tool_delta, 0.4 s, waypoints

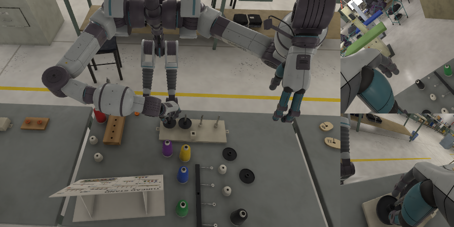R -3 999 682, 0 100 1, 80 -1 61, 33, tips 21 31 153, 34 85 155, 9 84 155. L 335 523 423, 1 100 1, 9 -1 100, 103, tips 22 5 153, 33 -116 155, 9 -121 154. Base. Camera 1850, 0 81 58, 100 0 0

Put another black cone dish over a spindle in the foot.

R500501408500500500500t500500500i500499500m500500500 L484490601501501521469t500483500i500517500m500518500 B500500500
